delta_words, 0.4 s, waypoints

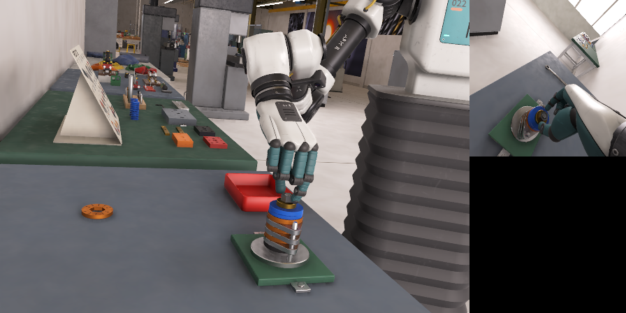R 108 212 655, -1 100 -1, 43 0 -90, 15, tips 15 26 124, 15 68 125, 6 44 74, -9 40 66, -21 39 59. Base. Camera 333, 3 25 97, 99 -11 0

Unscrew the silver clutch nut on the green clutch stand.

R away 1 cw 36 close 1t500500500i499500499m500500499r500500500l500500499 B500500500
